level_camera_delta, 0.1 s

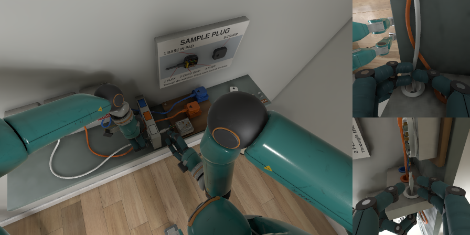R 10 581 235, -59 22 78, 6 97 -23, 19, tips 0 -19 145, 12 17 146, -12 17 146. L -92 593 220, 26 95 -15, -28 22 93, 0, tips 0 10 130, 12 -5 131, -12 -6 132. Base. Camera 633, 4 88 48, 100 -5 0

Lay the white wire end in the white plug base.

R493504516498497497495t500505498i500497499m500496499 L500500500500500500500t500494497i500504498m500505497 B500500500
